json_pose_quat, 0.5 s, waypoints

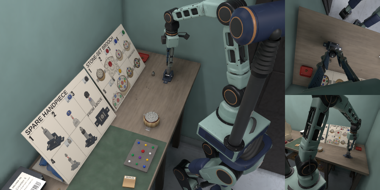R 483 -22 971, 0 0 -100, -86 51 0, 27. Camera -383 925 1914, 55 -47 -69, -65 -76 0
{"arm": {"position": [0.483, -0.022, 0.971], "rotation": [0.000, -0.492, 0.870, -0.002], "gripper": 0.027}}

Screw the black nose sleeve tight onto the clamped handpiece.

{"arm": {"position": [0.484, -0.022, 0.971], "rotation": [0.002, 0.022, 1.000, 0.000], "gripper": 0.000}}
